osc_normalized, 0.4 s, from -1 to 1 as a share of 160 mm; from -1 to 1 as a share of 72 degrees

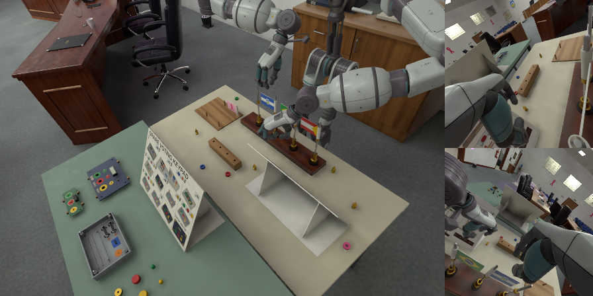R 491 77 345, 5 -3 -100, 100 -2 5, 17, tips 21 40 153, 34 76 154, 9 77 154. L 603 235 179, 0 0 -100, -78 62 0, 20, tips 24 -30 133, 25 -87 135, 9 -54 93. Base. Camera 1160 815 1017, -31 -61 -73, -80 58 -14

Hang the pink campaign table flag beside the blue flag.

[0.027, -0.593, -0.108, 0.008, 0.011, 0.002, 0.72, 0.000, 0.000, 0.000, 0.000, 0.000, 0.000, 0.000, 0.000, 0.000, 0.215, -0.540, -0.178, -0.004, -0.006, 0.037, 0.66, 0.000, 0.000, 0.000, 0.000, 0.000, 0.000, 0.000, 0.000, 0.000, 0.000, 0.000, 0.000]
